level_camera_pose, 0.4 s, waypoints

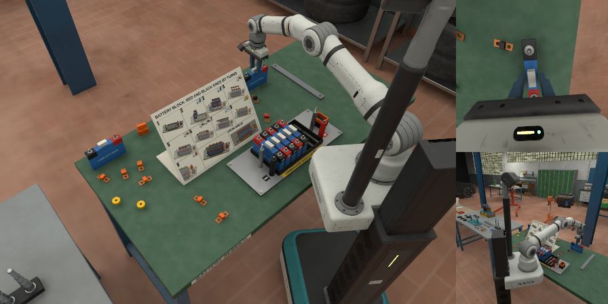R 118 1011 1370, 0 100 0, -63 0 77, 32. Base. Camera 1117, -1 76 65, 100 1 0
R530753593500600500437500577032 B500500500

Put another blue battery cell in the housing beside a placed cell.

R530753593500600500437500577008
